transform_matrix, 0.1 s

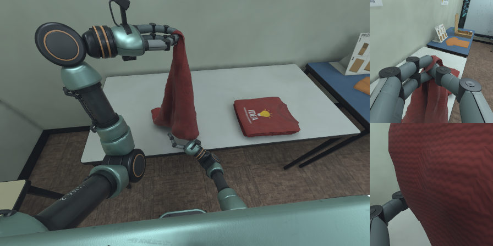R 514 5 145, 63 70 33, 75 -67 0, 42, tips 0 -30 146, 12 29 147, -12 29 146. L 527 -15 580, 44 -88 -18, -89 -45 0, 0, tips 0 3 146, 12 -7 147, -12 -5 147. Base. Head -6 54. Camera 126 -7 759, 58 -6 -81, -10 -100 0
right matrix: -0.222 0.745 0.629 0.514 -0.246 -0.667 0.704 0.005 0.944 0.001 0.331 0.145; gripper: 0.042; thumb: 0.000 -0.030 0.146; index: 0.012 0.029 0.147; middle: -0.012 0.029 0.146
left matrix: 0.080 -0.893 0.443 0.527 -0.157 -0.450 -0.879 -0.015 0.984 0.001 -0.177 0.580; gripper: 0.000; thumb: 0.000 0.003 0.146; index: 0.012 -0.007 0.147; middle: -0.012 -0.005 0.147
base: 0.000 0.000 0.000
head: -0.099 0.950

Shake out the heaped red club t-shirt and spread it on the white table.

right matrix: -0.231 0.746 0.625 0.515 -0.257 -0.666 0.700 0.006 0.938 0.001 0.345 0.152; index: 0.012 0.030 0.147
left matrix: 0.080 -0.893 0.443 0.527 -0.157 -0.450 -0.879 -0.015 0.984 0.000 -0.176 0.580; thumb: 0.000 -0.028 0.124; index: 0.012 0.019 0.132; middle: -0.012 0.019 0.132
